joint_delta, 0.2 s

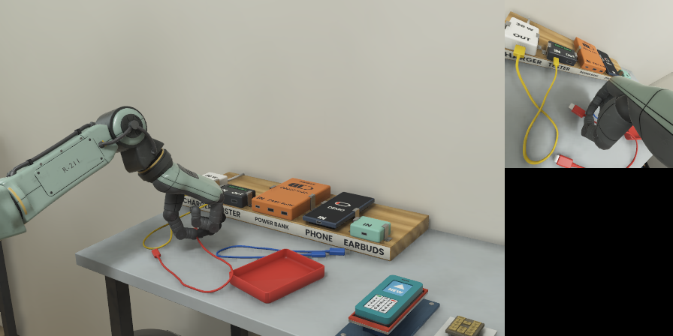R joints -19 1 104 -21 -75 35, 569 111 24, 0 0 -100, 96 -27 0, 0, tips 22 46 129, 25 62 131, 9 52 79, -13 49 70. Torso joints 688. Base. Camera 80 -916 543, 48 81 -32, 85 -52 -3

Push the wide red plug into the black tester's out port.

R493511513489466517500t503519488i504483487m500501498r500500498
